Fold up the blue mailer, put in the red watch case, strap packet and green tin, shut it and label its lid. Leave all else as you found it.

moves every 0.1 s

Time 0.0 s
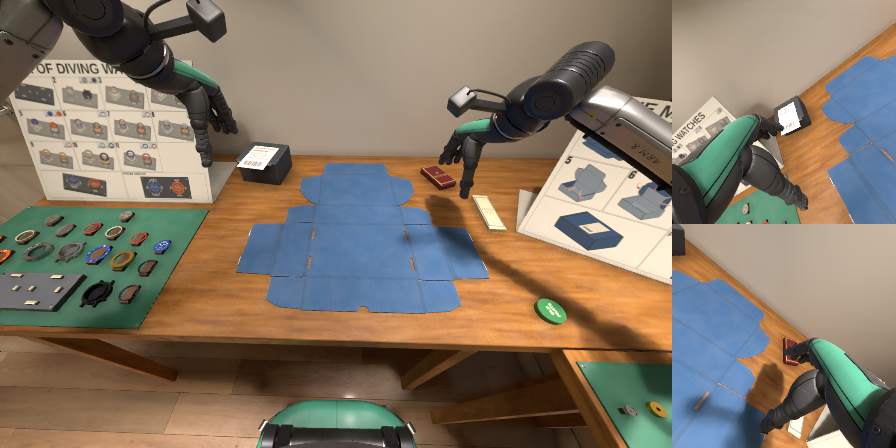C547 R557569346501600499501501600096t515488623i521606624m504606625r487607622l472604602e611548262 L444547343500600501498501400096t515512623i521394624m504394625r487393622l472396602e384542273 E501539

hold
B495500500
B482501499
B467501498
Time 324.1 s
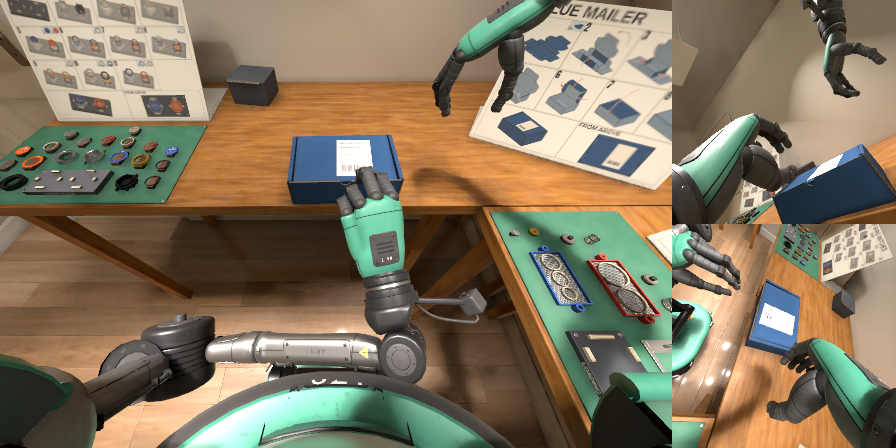C556 R553552343523597492408524531060t515509624i521584625m504584625r487585622l473587610e606521273 L507566309482534592509594467026t515474624i524433625m506433625r490460566l479461559e436598256 E500548

done
